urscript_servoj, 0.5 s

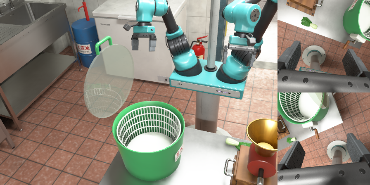R joints -24 2 111 -31 51 -129, 521 -220 434, 46 8 -88, -22 -96 -20, 94. L joints -25 5 107 -31 57 -131, 530 212 434, 39 -2 -92, 21 -97 11, 94. Camera 1537 294 1060, -69 -39 -62, -41 90 -11
servoj([-0.4181, 0.0298, 1.9357, -0.5387, 0.8849, -2.2543]) # right
rq_move(0) # right
servoj([-0.4375, 0.0870, 1.8684, -0.5411, 1.0019, -2.2889]) # left
rq_move(0) # left

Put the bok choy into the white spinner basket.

servoj([-0.4072, 0.1165, 1.9429, -0.6328, 0.9400, -2.1164]) # left
rq_move(8) # left
